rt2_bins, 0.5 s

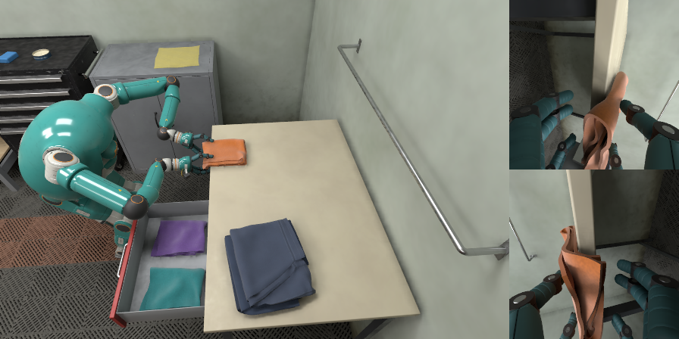R 612 0 785, 94 28 -20, -21 -1 -98, 68, tips 0 -46 145, 12 41 147, -12 38 147. L 596 112 788, 95 -9 -31, 31 4 95, 66, tips 0 45 145, 12 -37 146, -12 -39 146. Base. Camera 855 -966 1802, -2 67 -74, 100 2 0

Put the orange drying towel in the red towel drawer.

0 127 128 134 125 139 128 152 128 134 128 128 122 128 128 122 128 129 127 134 128 133 128 157 128 122 128 128 134 128 128 134 128 128 128 128
